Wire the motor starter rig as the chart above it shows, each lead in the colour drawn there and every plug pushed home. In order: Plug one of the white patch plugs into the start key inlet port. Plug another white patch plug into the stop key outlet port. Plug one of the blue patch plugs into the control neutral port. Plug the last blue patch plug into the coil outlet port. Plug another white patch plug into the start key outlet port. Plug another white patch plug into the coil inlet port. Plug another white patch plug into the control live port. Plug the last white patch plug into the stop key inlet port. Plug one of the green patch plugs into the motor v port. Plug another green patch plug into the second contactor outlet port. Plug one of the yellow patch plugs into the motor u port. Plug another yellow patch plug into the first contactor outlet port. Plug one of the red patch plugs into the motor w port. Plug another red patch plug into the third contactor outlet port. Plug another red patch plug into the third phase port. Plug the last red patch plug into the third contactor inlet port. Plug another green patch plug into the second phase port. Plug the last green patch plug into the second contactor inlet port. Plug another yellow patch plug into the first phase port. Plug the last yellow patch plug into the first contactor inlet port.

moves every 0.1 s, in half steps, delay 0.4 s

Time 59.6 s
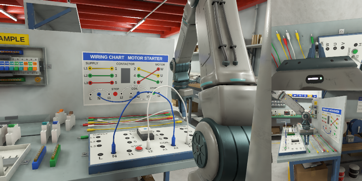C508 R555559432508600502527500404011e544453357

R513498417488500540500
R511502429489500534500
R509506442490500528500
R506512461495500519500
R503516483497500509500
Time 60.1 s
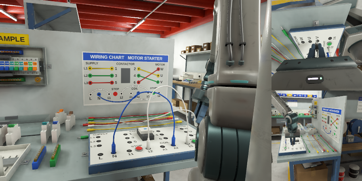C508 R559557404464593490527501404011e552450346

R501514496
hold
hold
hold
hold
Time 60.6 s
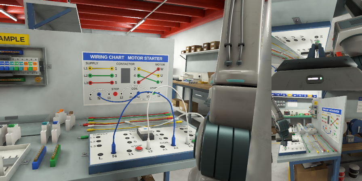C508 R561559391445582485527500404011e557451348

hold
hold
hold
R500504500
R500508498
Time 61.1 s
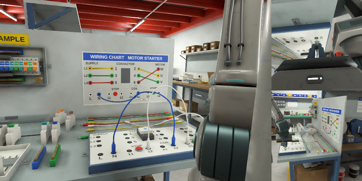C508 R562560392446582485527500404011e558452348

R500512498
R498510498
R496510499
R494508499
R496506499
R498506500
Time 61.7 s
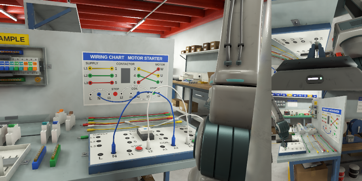C508 R562562391446582484527500404011e558452349

R500508502
R500510502
R502514502
R502516502
R502514502
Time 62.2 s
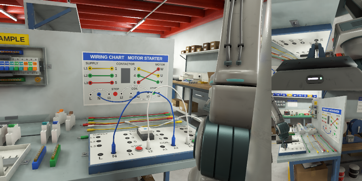C508 R561564391445582485527500404011e558452350

R500516502
R500520502
hold
hold
R500510502
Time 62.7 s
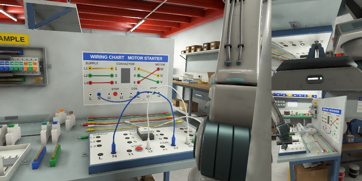C508 R561566391444582484527500404011e560453352

R500504502
R500502502
R502500502
hold
hold
R502500502502500498510
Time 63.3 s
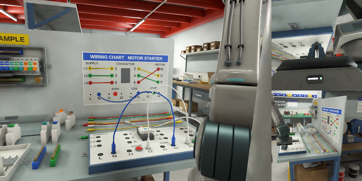C508 R561567391445582484527500404011e560454353

hold
hold
R500500500
R500498500
R506490501
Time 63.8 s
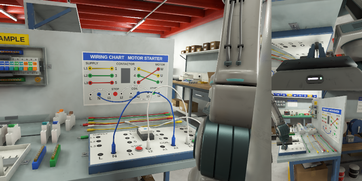C508 R561567391446582485527500404021e560453352

R513478504498500502500
R521466507
R528458508
R534452509
R532452513502504498500
R524462523501512494500
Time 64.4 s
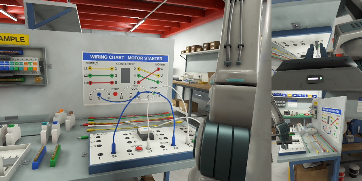C508 R563564392445582484527500404021e559453351

R513474530502520490500
R504486538501530484500
R497494545503538479500
R489500548500544476500
R484504551498550474500
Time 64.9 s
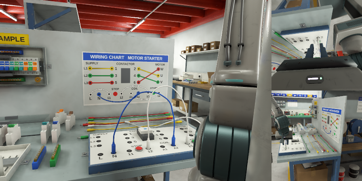C508 R570552396447584488522500402021e558452347

R477508550496554472500
R471508549494558473500
R467508548492562473500
R462508544488564474500
R457508539484566476500
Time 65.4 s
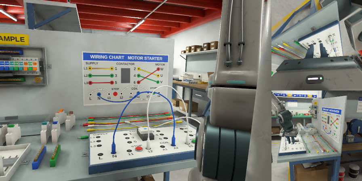C508 R568551408464593506483499402021e553449342

R453508536482570478500
R450508532481572481500
R448508530477574485500
R444506529474578488500
R442506529472580490500
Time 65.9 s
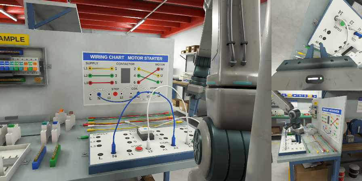C508 R558553420491599508432500427021e547449342

R438504528471582494500
R436504528472584500500
R436506528470586505500
R434506529471586509500
R436504528474586512500
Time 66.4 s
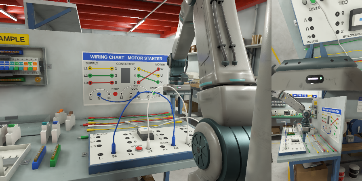C508 R543555428502599486401500488021e540454358

R436504528476586518500
R438504528479586521500
R438506528482586525500
R439506526486584526500
R443506527492582528500
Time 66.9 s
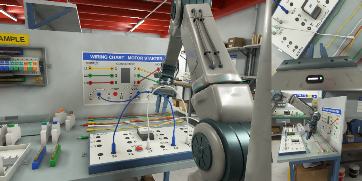C508 R525556435476592468421500562021e536463375

R445506527496578527500
R449506524500576524500
R453508522504572524500
R456508519505566521500
R460512516507558519500
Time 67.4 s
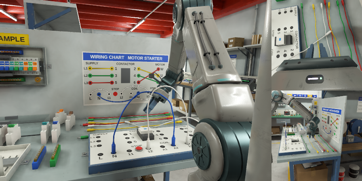C508 R509558443437577491485500599021e538464377

R464514514508550515500
R472514513508540511500
R477516510505530507500
R483520509503516504500
R489518508
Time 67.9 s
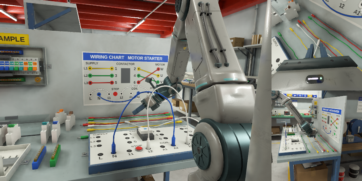C508 R496560448429562534543500590021e538460370

hold
hold
hold
hold
R495510505500504500500
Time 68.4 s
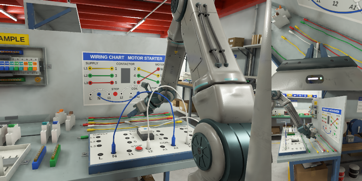C508 R492564451434558548559500581021e536460371

R487520510500506500500
R482528513
R484530513500502500500
R491528509
R495522505
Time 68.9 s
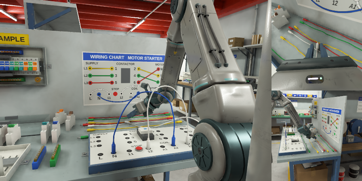C508 R491566452434557549560500580021e535461371

R498514500
R500508500
hold
hold
hold
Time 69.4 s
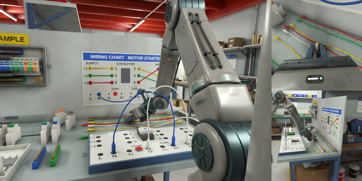C508 R488572454435557550561500579021e532465377

R500502500500500500479
hold
hold
hold
R500500500
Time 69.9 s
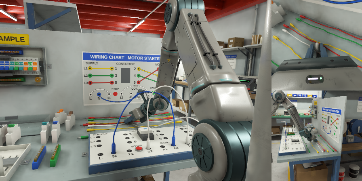C508 R488573454435557550561500579021e532466378

R500492500
R500484498498500498500
R497474494493494491500e496482474
R494470489487488482500
R493468481482486474500
R494470475481486471500
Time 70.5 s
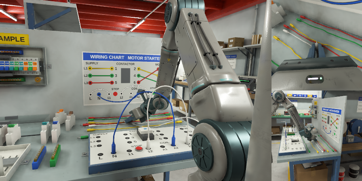C508 R488572454435557550561500579010e532465378

R491470469481486469500
R490472463481486467500
R491474457478488461500
R493474453477490457500
R494474448474494451500
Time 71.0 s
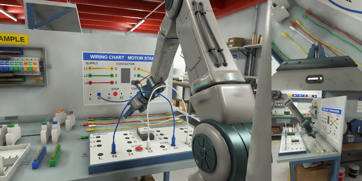C508 R486564449444575534552500585010e531460369

R497474444471498446500
R503474441468502440500
R508476436468504438500
R516476433468508440500
R525478427469510442500
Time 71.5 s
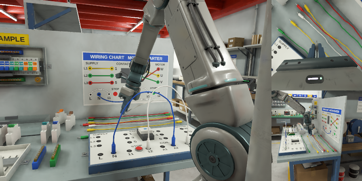C508 R484557437474596512545500589010e520456358

R537480423470512450500
R548484418471514458500
R563488413477518467500
R575492411482520476500
R581498410486522486500
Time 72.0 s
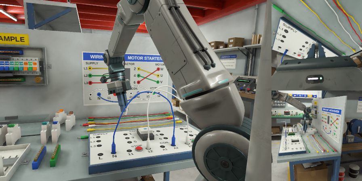C508 R488550420526595486551499586010e505460354

R582508414491526491500
R575520422493530495500
R566530429496534499500
R550540442498536500500
R533542454498534498500
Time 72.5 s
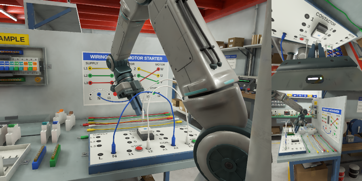C508 R506548398542584465565499576010e508457348

R516534473498522498500
R505524491
hold
R500504500
hold
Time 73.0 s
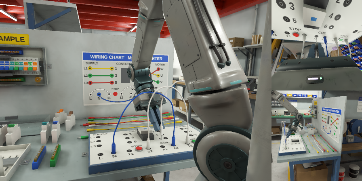C508 R520558382531582451584500554010e516453345

hold
hold
hold
hold
R500504502
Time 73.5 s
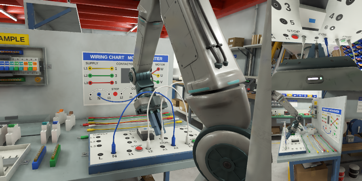C508 R520560382530582451585500552010e515454346

R500510502502500502500
R500512502
R502512500
R502510500
R503508495
R503506495
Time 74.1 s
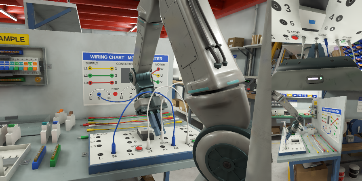C508 R520561382530582451585500552010e514454347

R502506498
R500508500
R498510500
R500508500
hold
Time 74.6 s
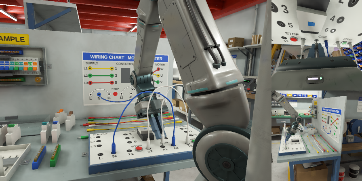C508 R520563381530582452585500552010e514455347

hold
R500500500500500500500
hold
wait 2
R500500500500500500510
R500500500500500500509
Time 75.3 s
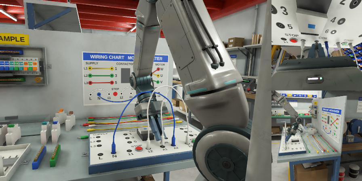C508 R520565381530582451585500552010e513455348

hold
hold
R502496500
R503484495502500502500
R506474489505500503500
R508470487
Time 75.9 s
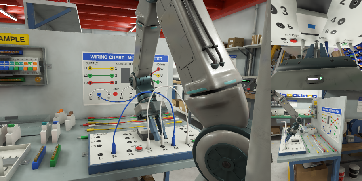C508 R520565381530582451585500552019e512455348

R509474491502500502500
R503486495
hold
hold
hold
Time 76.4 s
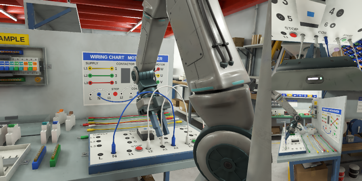C508 R522559379528584453585500552019e518452344

hold
hold
R500500500500500500489
hold
hold
hold
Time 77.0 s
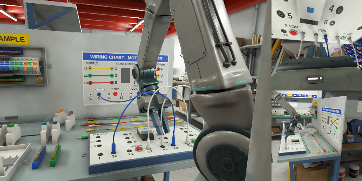C508 R522558379528584453585500552019e520451342

R500502500
R500514500
R500522500
R500520500
R500516498
R500520500
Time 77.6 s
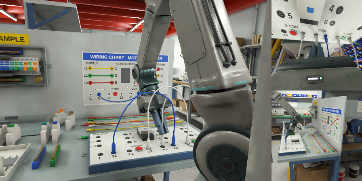C508 R522558379528584453585500552007e520451342

R500520500502500500500
hold
hold
R500504500
R500498500
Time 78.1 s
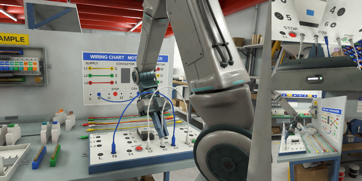C508 R522561379529583453585501552008e518452344

hold
hold
R500498502500500500516
hold
hold
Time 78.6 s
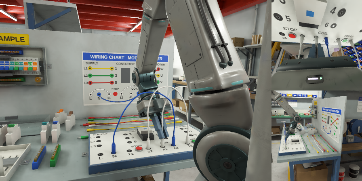C508 R522562379529584453585500552008e518452344

R498494502
R495486507
R490476514
R487464520
R484454527
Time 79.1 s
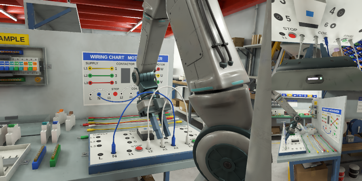C508 R522562379529584454585500552024e518452344

R482448529
R478454538507490505500
R473464549516476512500
R462474556523464519500
R451484564528458526500
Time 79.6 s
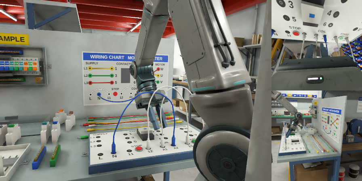C508 R519554383529584454585500552024e519452343

R442494568532456534500
R436498571532454539500
R430504572531454546500
R426510572528452550500
R424514572522454553500
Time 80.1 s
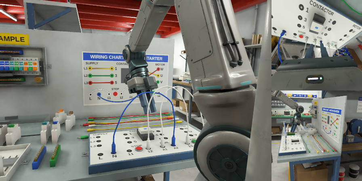C508 R510545396526593474571500571024e523450339

R424516572519454556500
R424518571515456556500
R428520568511460555500
R429524566505462556500
R431526563501464557500
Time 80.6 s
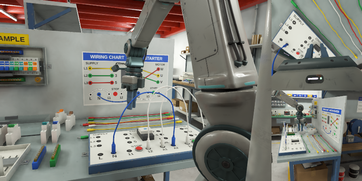C508 R492546415489599503534501594024e526450339

R434526559498466555500
R439526552496468549500
R448526541495474543500
R457526533493480535500e489566583
R467522519493486523500
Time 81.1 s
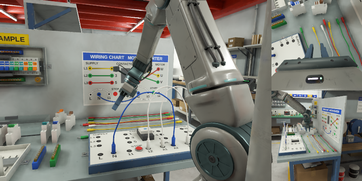C508 R472551432443582497496501600024e520458360

R477520506
R488514498
hold
hold
hold
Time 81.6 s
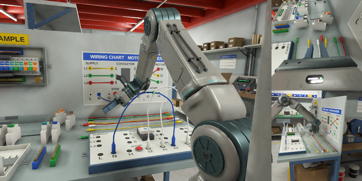C508 R459557442422558478473500596024e517474384

R500500498
R489512496502498500500
R477524493502496500500
R466534491500494500500
R464538489500492500500
